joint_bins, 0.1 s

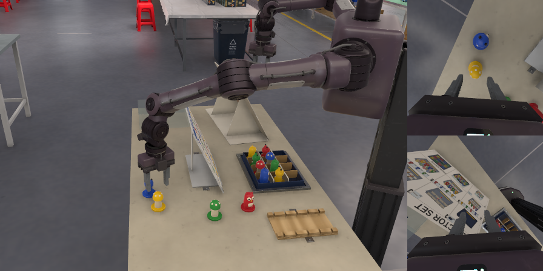R joints 135 67 -136 105 -83 15 40, 441 -383 312, 0 0 -100, -99 12 0, 43. L joints 86 30 -124 51 -59 19 -98, 599 327 99, 0 0 -100, -58 -81 0, 56. Torso joints 843. Base. Camera 83 1282 840, 31 -83 -46, -93 -36 3

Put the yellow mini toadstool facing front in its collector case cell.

128 128 128 128 128 128 128 99 121 124 128 120 133 131 127 67 128 128 128 128
